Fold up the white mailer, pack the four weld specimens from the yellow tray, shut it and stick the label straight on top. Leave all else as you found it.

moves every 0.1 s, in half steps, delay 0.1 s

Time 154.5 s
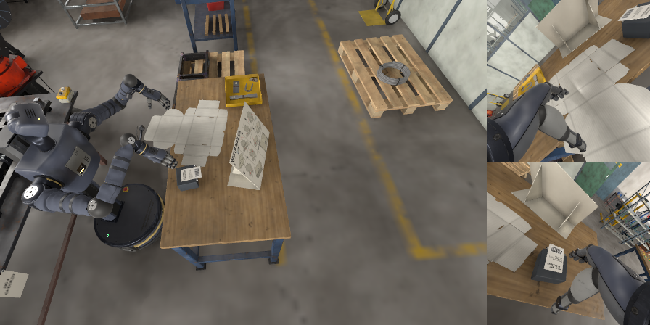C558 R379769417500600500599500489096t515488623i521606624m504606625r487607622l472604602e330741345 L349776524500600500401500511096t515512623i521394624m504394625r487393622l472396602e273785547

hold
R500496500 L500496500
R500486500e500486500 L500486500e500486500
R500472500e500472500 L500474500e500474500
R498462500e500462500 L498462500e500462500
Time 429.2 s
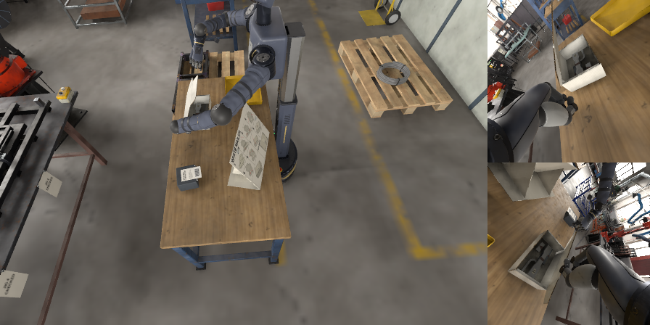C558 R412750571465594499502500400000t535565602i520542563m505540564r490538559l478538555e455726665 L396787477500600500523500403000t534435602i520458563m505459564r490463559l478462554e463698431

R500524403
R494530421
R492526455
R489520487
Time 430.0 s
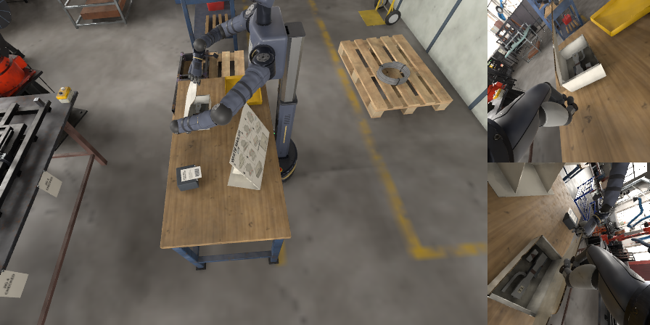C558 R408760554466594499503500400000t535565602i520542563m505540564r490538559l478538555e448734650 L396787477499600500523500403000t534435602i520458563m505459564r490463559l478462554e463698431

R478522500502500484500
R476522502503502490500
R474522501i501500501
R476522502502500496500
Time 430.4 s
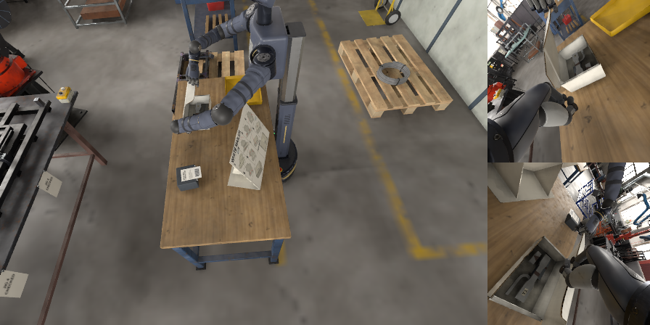C558 R405763554473596499503499400000t534565602i520542563m505540564r490538559l478538555e446734648 L397787477499600500523500403000t534435602i520458563m505459564r490463559l478462554e463698431

R484516500i501500502
hold
R496506502i500500502
hold
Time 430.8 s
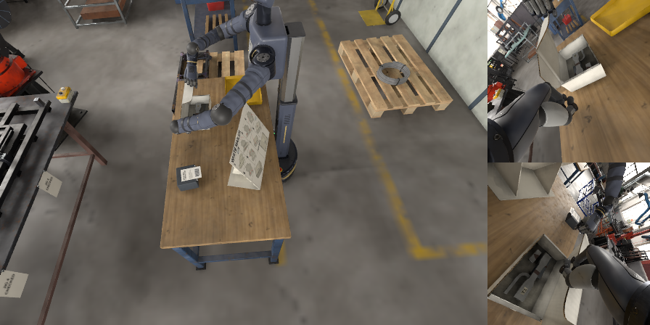C558 R403764554474597499504500400000t534565602i521542564m505540564r490538559l478538555e446734648 L396787477499600500523500403000t534435602i520458563m505459564r490463559l478462554e463698431

R494508501502502502500
R482518500501502510500m501500499
R472532501500502520500
R470536501501502528500i500501501
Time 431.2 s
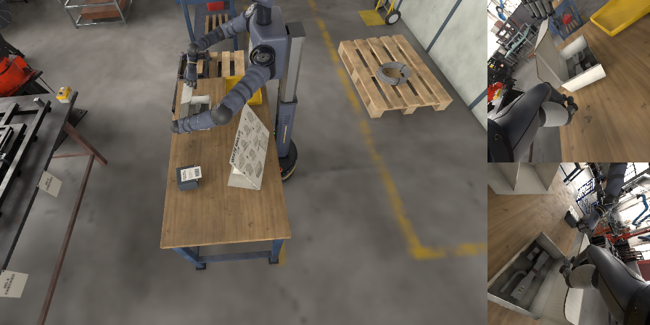C558 R400766554469595498503499400000t534565602i521542564m506540564r490538559l478538555e446735648 L396787477499600500523500403000t534435602i520458563m505459564r490463559l478462554e463698431

R472532501501500534500i500501500m500501500
R476528502500500538500
R476526502500502540500i500500499
R474526501500502540500m500500501
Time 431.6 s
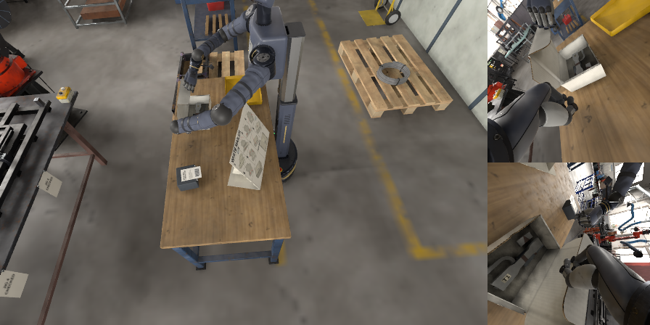C558 R394772554445584498503500400000t534565602i521543564m506541563r490538559l478538555e451739649 L396787477500600500523500403000t534435602i520458563m505459564r490463559l478462554e463698431

R474526501498500538500
R470526501499500534500
R470522501501500528500
R496506502502500502500m499500501
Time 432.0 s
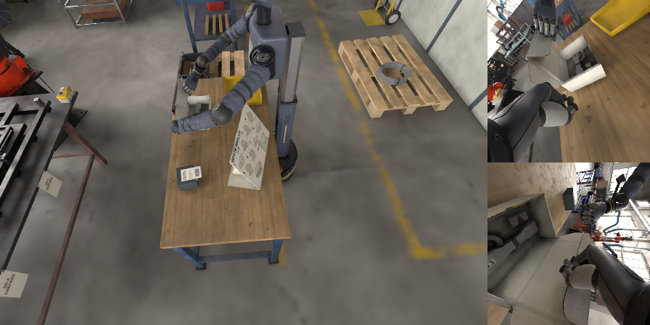C558 R387776554424565498503500400000t534565602i521542563m506540564r490538559l478538555e458746649 L396787477499600500523500403000t534435602i520458563m505459564r490463559l478462554e463698431

R526490503500500476500
R540482504502500464500
R544482502502500462500
R544482502502502460500
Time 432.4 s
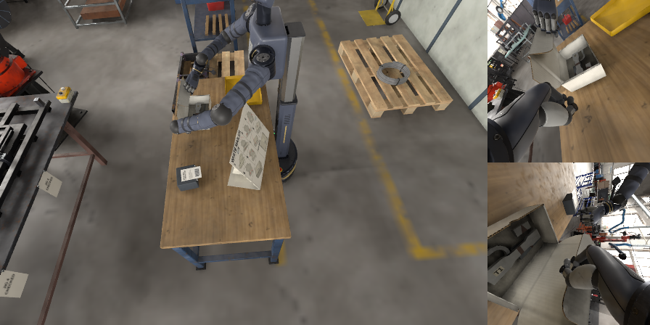C558 R395774554440580498503500400000t534565602i521542563m505540564r490538559l478538555e454742650 L396787477500600500523500403000t534435602i520458563m505459564r490463559l478462554e463698431

R546484503502502460500
R556482502502500462500
R563480508501500466500m501500500
R553472537503500472500
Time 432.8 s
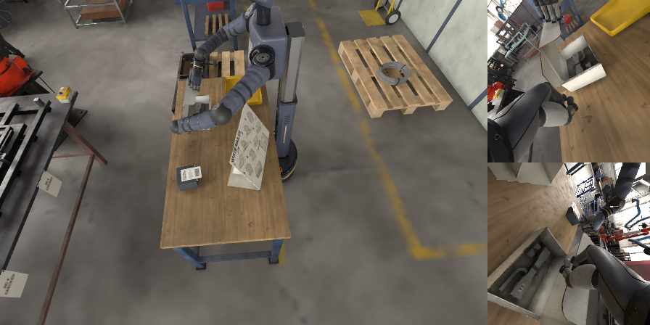C558 R408770555464593499502499400000t534565602i521542563m505540564r490538559l478538555e452738651 L396787477500600500523500403000t534435602i520458563m505459564r490463559l478462554e463698431

R535466570502500476500
R511468594500504480500
R493474606498510482500m500500499
R481482609498514482500
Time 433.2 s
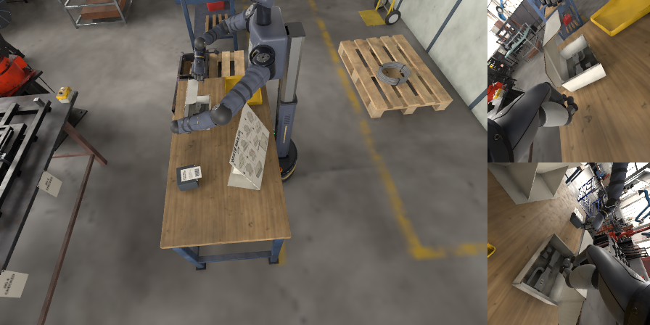C558 R412764573478598500499499400000t534565602i521542563m506540564r490538559l478538555e458730665 L396787477500600500523500403000t534435602i520458563m505459564r490463559l478462554e463698431

R471490608498516484500
R465500605498516484500
R464512599500514484500
R458544578501512486500
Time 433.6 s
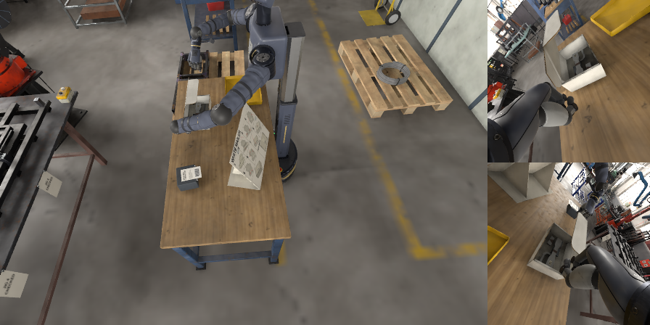C558 R406764596491600499487498401000t534565602i521542563m506540564r490538559l478538555e467723675 L396787477500600500523500403000t534435602i520458563m505459564r490463559l478462554e463698431

R450572555501508490500
R447588543501504490500
R452586537501504492500
R465566527501502494500
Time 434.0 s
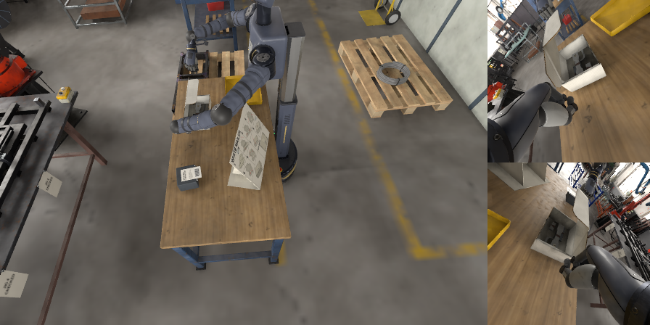C558 R396779606498600500483499401000t534565602i521542563m506540564r490538559l478538555e466726673 L396787477500600500523500403000t534435602i520458563m505459564r490463559l478462554e463698431

R480538516
R491516507502502500500
hold
R500500500500500500500
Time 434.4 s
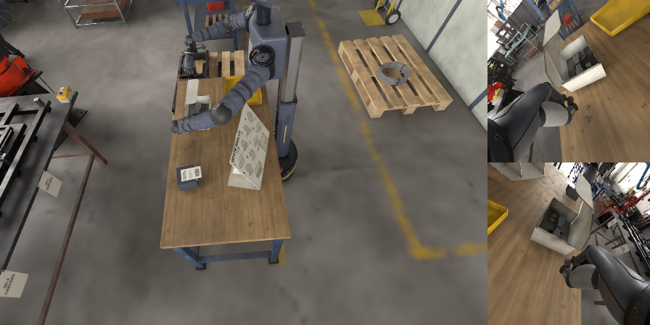C558 R393787609500600500481500402000t534565602i521542563m506540564r490538559l478538555e463730669 L396787477500600500523500403000t534435602i520458563m505459564r490463559l478462554e463698431

hold
hold
R491494467 L489496531
R484490438e469504471 L480492558
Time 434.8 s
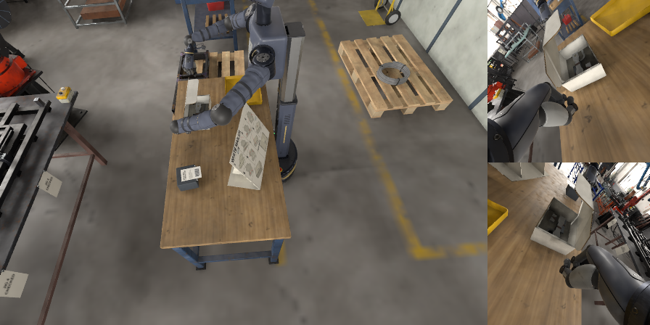C558 R392786607500600500482500402000t534565602i521542563m506540564r490538559l478538555e462731668 L395787479500600500523500403000t534435602i520458563m505459564r490463559l478462554e461698432

R487494444 L485494553
R495498469 L495498532
R502500478 L500500522500498500500
R506498480 L504500520
